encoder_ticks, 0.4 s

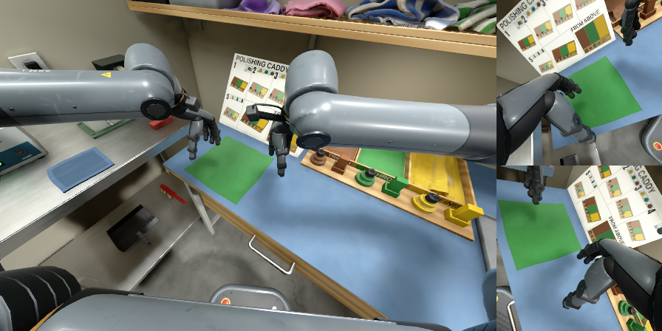R joints 82 64 -61 136 82 -92 84, 439 -49 974, -27 -4 -96, 96 8 -27, 84, tips 17 -4 123, 28 97 125, 6 97 125, -17 98 121. L joints 104 91 -92 135 95 -61 46, 476 162 972, -25 3 -97, -90 35 24, 85, tips 17 4 124, 28 -97 125, 6 -97 125, -17 -98 121. Torso joints 546. Base. Head 5 49. Camera 129 6 1298, 66 5 -75, 8 -100 0
2978,2772,1351,3596,2975,1007,3007,84,17,-4,123,28,97,125,6,97,125,-17,98,121,3237,3086,999,3586,3133,1352,2574,85,17,4,124,28,-97,125,6,-97,125,-17,-98,121,546,0,0,2048,2101,2601

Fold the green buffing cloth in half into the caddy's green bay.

2980,2767,1350,3594,2975,1004,3011,84,17,-4,123,28,97,125,6,98,125,-17,98,121,3236,3089,999,3588,3131,1351,2579,84,17,4,124,28,-96,125,6,-97,125,-17,-98,121,546,-1,0,2004,2101,2601
